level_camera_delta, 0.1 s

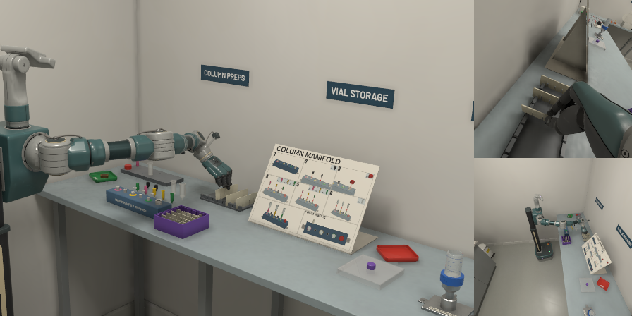R -19 733 2231, 22 94 26, 75 0 -66, 0, tips 15 38 125, 17 51 125, 7 44 72, -9 40 64, -21 39 58. Base. Camera 1633, 1 27 96, 100 -3 0

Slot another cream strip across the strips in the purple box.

R500467501500499500500t500510498i501496498m500500497r500500497l500500498 B500500500
